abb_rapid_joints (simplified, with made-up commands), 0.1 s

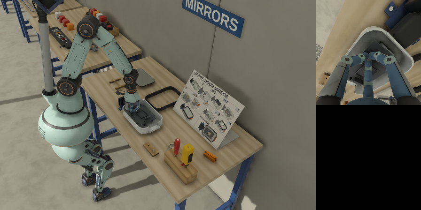R joints 42 11 131 11 32 -59, 244 -236 69, 0 0 -100, 99 13 0, 0, tips 0 -8 146, 7 4 146, -7 4 146. Torso joints 258. Base. Camera -457 -1350 1241, 48 59 -65, 79 -61 2
MoveAbsJ [42.1,11.4,131.0,10.9,31.8,-58.5], v10, fine, tool0;
g_MoveTo 0.0;
Set_thumb [0.0,-7.6,145.9];
Set_index [7.4,4.2,145.9];
Set_middle [-7.1,3.5,146.1];
Set_torso [258.3];
Set_base [0.0,0.0,0.0];

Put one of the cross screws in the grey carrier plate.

MoveAbsJ [42.0,11.8,131.1,11.1,31.3,-58.6], v30, fine, tool0;
Set_thumb [0.0,-3.9,143.9];
Set_index [2.5,1.5,143.1];
Set_middle [-1.1,-0.1,142.5];
Set_base [-0.1,-0.1,0.0];
